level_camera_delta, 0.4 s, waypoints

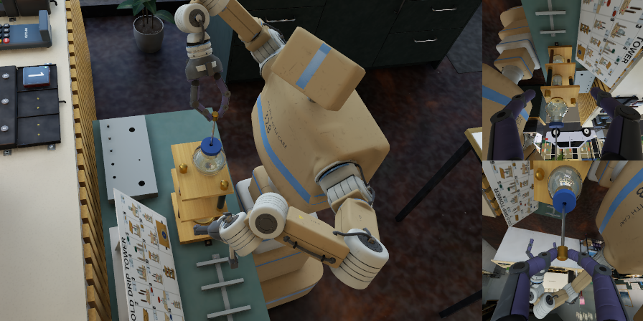R 50 902 730, 31 77 -56, 87 1 49, 12, tips 0 -15 145, 0 14 146. L 79 1039 491, -13 86 49, -97 0 -25, 90, tips 0 54 146, 0 -53 147. Base. Camera 1436, 11 83 55, 99 -13 0

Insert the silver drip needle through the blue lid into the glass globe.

R501560500500500500488t500514494i500479491 L500500500500500500501t500500500i500499500 B500500500
